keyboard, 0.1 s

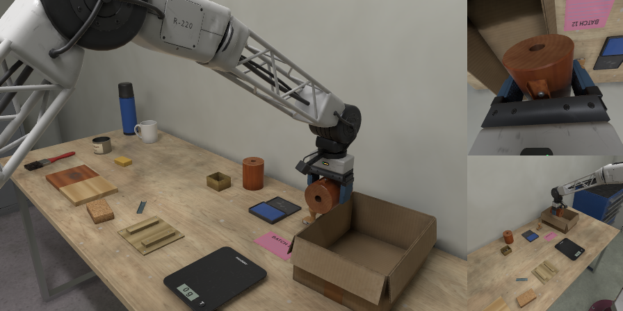R 234 480 918, 0 100 0, -73 0 68, 79. Camera 686, -1 38 93, 100 2 0

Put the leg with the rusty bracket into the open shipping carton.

> d21 f10 s5 x11
